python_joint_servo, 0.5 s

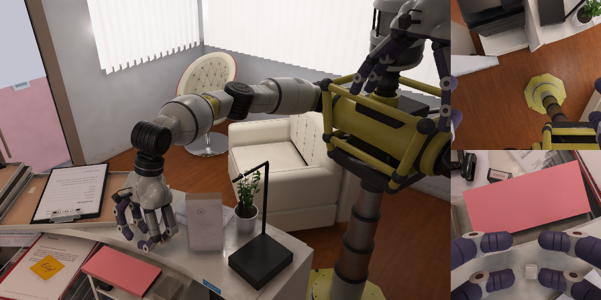R joints 104 0 -100 31 -77 82 -77, 1016 -81 28, 25 8 -97, 31 -95 0, 32, tips 29 -29 211, 29 29 211, -29 30 211, -29 -29 210. L joints 157 37 -100 88 -41 116 -31, 440 288 486, 13 0 -99, 0 -100 0, 202, tips 29 117 235, 29 -117 235, -29 -117 235, -29 117 235. Torso joints 620. Camera 1199 720 835, -44 -73 -53, -85 53 -2
right.servo_j([1.817, -0.006, -1.748, 0.536, -1.349, 1.437, -1.345])
right.gripper.move(0.032)
right.move_thumb(0.029, -0.029, 0.211)
right.move_index(0.029, 0.029, 0.211)
right.move_middle(-0.029, 0.030, 0.211)
right.move_ring(-0.029, -0.029, 0.210)
left.servo_j([2.738, 0.638, -1.748, 1.541, -0.719, 2.016, -0.540])
left.gripper.move(0.202)
left.move_thumb(0.029, 0.117, 0.235)
left.move_index(0.029, -0.117, 0.235)
left.move_middle(-0.029, -0.117, 0.235)
left.move_ring(-0.029, 0.117, 0.235)
torso.move(0.620)

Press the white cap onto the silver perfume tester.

right.servo_j([1.818, 0.005, -1.753, 0.550, -1.354, 1.435, -1.313])
right.move_index(0.029, 0.029, 0.210)
right.move_middle(-0.029, 0.029, 0.211)
